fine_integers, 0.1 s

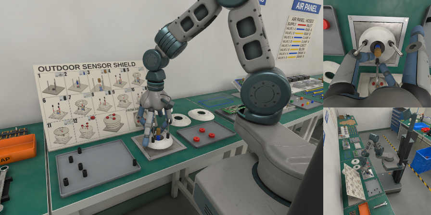R 463 183 48, 0 0 -100, 55 84 0, 26, tips 0 -22 157, 113 0 148, 0 23 157, -115 0 146. Base. Camera -136 396 411, 85 -34 -40, -35 -94 5
46285,18337,4779,-8946,-30072,44,2612,0,-2240,15698,11255,0,14775,0,2272,15695,-11472,0,14615,0,0,0

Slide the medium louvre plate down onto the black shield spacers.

46291,18342,4781,-8946,-30074,42,2614,0,-2257,15709,11979,0,14188,0,2216,15685,-12067,0,14118,-1,0,-2
